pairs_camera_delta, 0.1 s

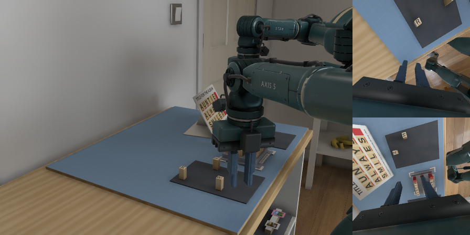R 212 -60 1016, 1 95 31, 85 16 -50, 50. L 129 123 669, 1 95 31, 98 -7 20, 21. Base. Camera 1222, -1 -95 -31

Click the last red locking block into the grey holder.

R: position x=-1 y=-1 z=+1 rotation rx=+0.2 ry=+0.1 rz=-0.1 | L: position x=+0 y=+0 z=+0 rotation rx=+0.1 ry=+0.0 rz=+0.0 | base forward=+0 left=+0 turn_left=+0.0
